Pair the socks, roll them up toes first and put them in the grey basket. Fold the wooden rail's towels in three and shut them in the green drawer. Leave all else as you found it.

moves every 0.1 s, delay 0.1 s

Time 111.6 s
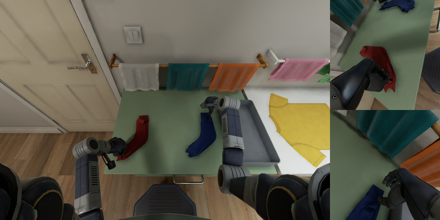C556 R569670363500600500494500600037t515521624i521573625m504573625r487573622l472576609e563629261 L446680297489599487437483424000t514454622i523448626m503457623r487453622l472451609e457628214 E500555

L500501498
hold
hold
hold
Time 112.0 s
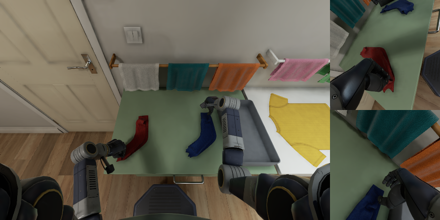C556 R569670363500600500494500600037t515521624i521573625m504573625r487573622l472576609e563629261 L446681296491599489437486424000t514454622i523448626m503457623r487453622l472451609e458628212 E500555

L500498500499501502500
L501496501497502503500
L502495503494503505500
L503494504493503507500
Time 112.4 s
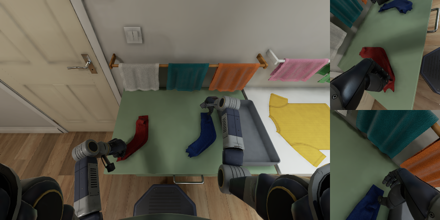C556 R569670363500600500494500600037t515521624i521573625m504573625r487573622l472576609e563629261 L446680297488598486436481426000t514454622i523448626m503457623r487453622l472451609e457628214 E500555

L504494504492504507500
L504494505491504507500
L504496505491504508500
L504498505491503509500
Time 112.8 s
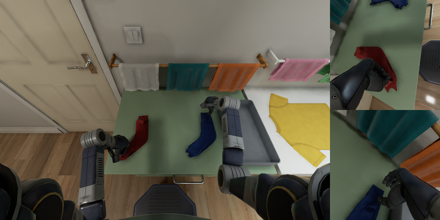C556 R569670363500600500494500600037t515521624i521573625m504573625r487573622l472576609e563629261 L447677299474593473435462434000t514453622i523448626m503457623r487453622l472451609e454631223 E500555

L505499505491502509500
L506500505491501509500
L507500505491500509500
L508500506492500509500m502506497
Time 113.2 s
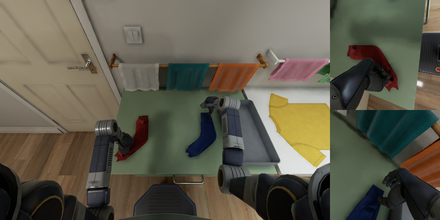C556 R569670363500600500494500600037t515521624i521573625m504573625r487573622l472576609e563629261 L449677301461583461440445442000t514453622i523448626m503457623r487453622l472451609e452632233 E500555

L507501506492500509500
L507501506491500509500
L508502506491500510500
L508504506491500510500
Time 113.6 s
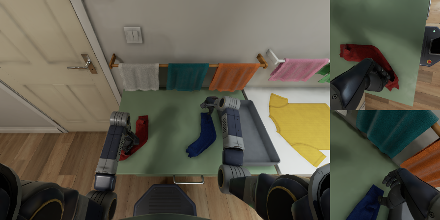C556 R569670363500600500494500600037t515521624i521573625m504573625r487573622l472576609e563629261 L452677303451573452448431449000t514453621i523448626m503456623r487453622l472451609e452632241 E500555

L507507506492500508500
L506508506493500507500
L505508504494500506500
L504506503496500505500
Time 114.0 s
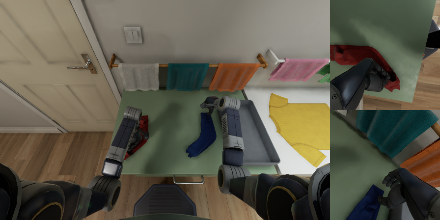C556 R569670363500600500494500600037t515521624i521573625m504573625r487573622l472576609e563629261 L454680306443559443458419459000t514453621i523448626m503456623r487453622l472451609e453631251 E500555

L502503501
hold
hold
hold
